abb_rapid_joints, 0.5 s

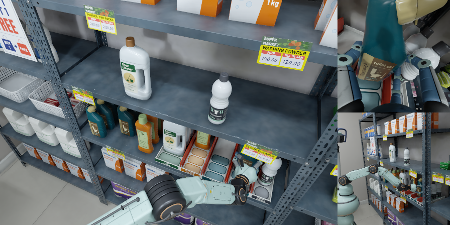R joints 40 62 66 -52 -39 130, 715 -458 138, 95 -17 -26, -18 -98 1, 73, tips 0 -77 146, 18 21 149, -18 22 148. Torso joints 313. Base. Camera -39 -378 1071, 66 30 -69, 41 -91 0
MoveAbsJ [40.2,61.6,66.4,-52.2,-38.7,129.8], vmax, fine, tool0;
g_MoveTo 73.3;
Set_thumb [0.0,-76.9,145.8];
Set_index [18.3,21.3,149.0];
Set_middle [-18.2,22.4,148.4];
Set_torso [313.2];
Set_base [0.0,0.0,0.0];

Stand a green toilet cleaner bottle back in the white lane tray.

MoveAbsJ [38.4,66.6,58.1,-53.1,-35.7,132.7], vmax, fine, tool0;
g_MoveTo 58.3;
Set_thumb [0.0,-44.3,150.0];
Set_index [12.4,-1.2,143.4];
Set_middle [-11.2,-0.1,142.3];
